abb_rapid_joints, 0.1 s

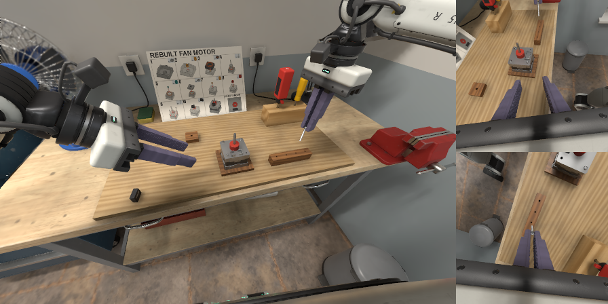R joints 118 49 -105 90 -73 97 -69, 486 -290 1064, 0 -1 -100, 95 32 0, 8. L joints 63 50 -44 129 -91 75 4, 408 60 1070, 27 -66 -71, -93 -38 0, 47. Torso joints 361. Base. Camera 150 -10 1331, 69 -9 -72, -12 -99 0
T_ROB_R: MoveAbsJ [117.6,49.3,-104.6,90.2,-72.6,96.8,-68.9], vmax, fine, tool0;
T_ROB_R: g_MoveTo 7.9;
T_ROB_L: MoveAbsJ [62.9,50.4,-43.6,129.3,-91.4,74.8,4.1], vmax, fine, tool0;
T_ROB_L: g_MoveTo 47.0;
Set_torso [360.7];
Set_base [0.0,0.0,0.0];

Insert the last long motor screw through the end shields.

T_ROB_R: MoveAbsJ [117.8,43.2,-103.9,91.4,-70.2,95.2,-58.3], vmax, fine, tool0;
T_ROB_R: g_MoveTo 0.0;
T_ROB_L: MoveAbsJ [63.1,50.4,-43.5,129.2,-91.1,74.9,4.1], vmax, fine, tool0;
Set_torso [359.3];
Set_base [-0.1,0.0,0.0];
